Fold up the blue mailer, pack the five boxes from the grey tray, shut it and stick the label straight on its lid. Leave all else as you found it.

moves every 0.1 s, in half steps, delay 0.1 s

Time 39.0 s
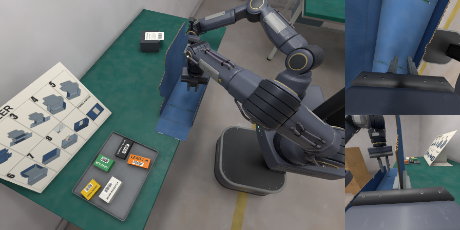C560 R513646420467500406406500533003e604616464 L522660371505599513600496494015e556582296

L479496432516452466500
L477498434517452463500
L475498435518452465500
L473498435518452465500
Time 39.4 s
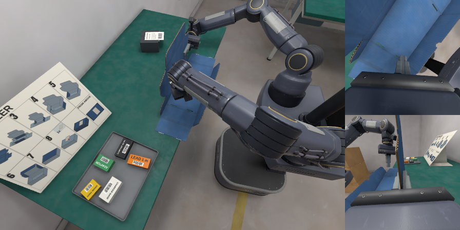C560 R513646420467500406406500533003e604616464 L517659357523593530591469527000e554586281

L472496439518454465500
L468500442518452465500
L463506446515452464500
L452516458516452466500
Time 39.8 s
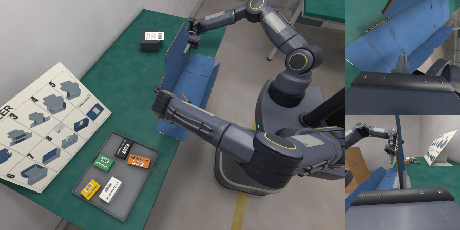C560 R513646420467500406406500533003e604616464 L510659345531581550566444549000e553592269

L441526467518452465500
L434530476518452465500
L430530487516456470500
L421528500511468476500
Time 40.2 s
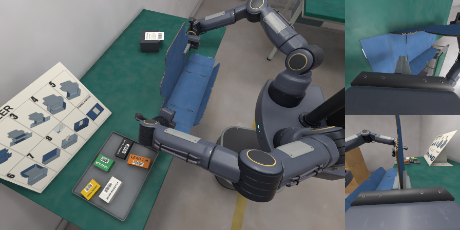C560 R513646420467500406406500533003e604616464 L496665340528566570530425558000e548606266

L421524516506480487500
L434518535
L449512545
L475508556
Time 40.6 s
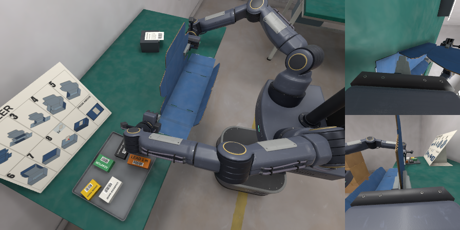C560 R513646420467500406406500533003e604616464 L481670345526562574520421558000e541621282

L505506572500500500500
L521502564
L516500532
hold
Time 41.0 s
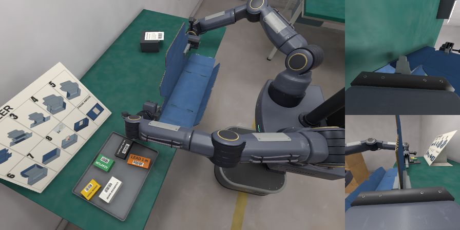C560 R513646420467500406406500533003e604616464 L483671357526562574520421558000e541621288

hold
L526496482502504502500
L553496471504506501500
L566496477509500507500e522456404
